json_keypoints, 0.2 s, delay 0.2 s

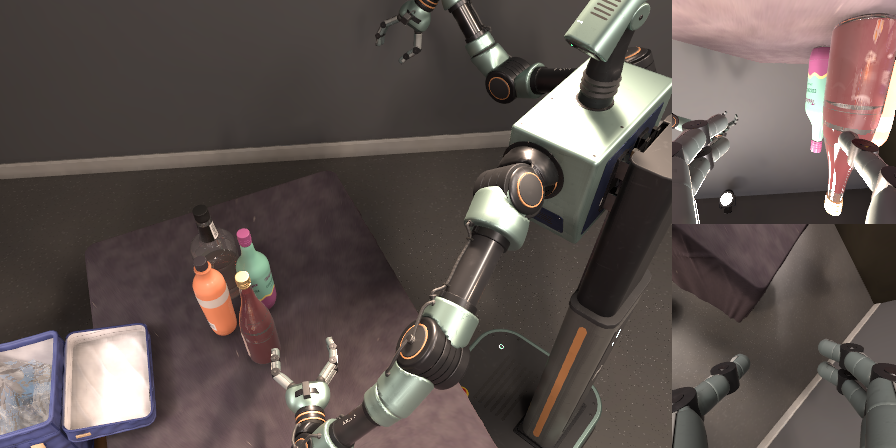R 687 -158 342, 37 41 -83, 88 13 46, 62, tips 0 -40 145, 12 39 147, -12 39 147. L 292 603 124, 78 -62 -7, 62 78 0, 102, tips 0 60 146, 12 -59 146, -12 -59 146. Camera -261 962 1235, 50 -45 -74, -72 -69 -7
{"right": {"points": [641.7, -207.0, 441.7, 650.6, -163.3, 323.0, 722.9, -152.9, 360.7], "thumb": [0.0, -40.2, 145.3], "index": [11.5, 39.2, 146.8], "middle": [-11.5, 39.2, 146.8]}, "left": {"points": [198.3, 677.4, 132.2, 330.0, 651.0, 124.6, 254.6, 555.5, 124.0], "thumb": [0.0, 59.9, 145.8], "index": [11.5, -58.9, 146.4], "middle": [-11.5, -58.9, 146.4]}}

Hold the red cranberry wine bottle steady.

{"right": {"points": [690.7, -165.2, 478.7, 675.1, -131.7, 357.4, 753.1, -118.0, 378.9], "thumb": [0.0, -40.2, 146.1], "index": [11.5, 38.6, 147.0], "middle": [-11.5, 38.6, 147.0]}, "left": {"points": [222.1, 694.5, 118.5, 356.4, 702.8, 117.4, 308.2, 591.2, 116.9], "thumb": [0.0, 60.1, 145.8], "index": [11.5, -59.5, 147.2], "middle": [-11.5, -59.5, 147.2]}}
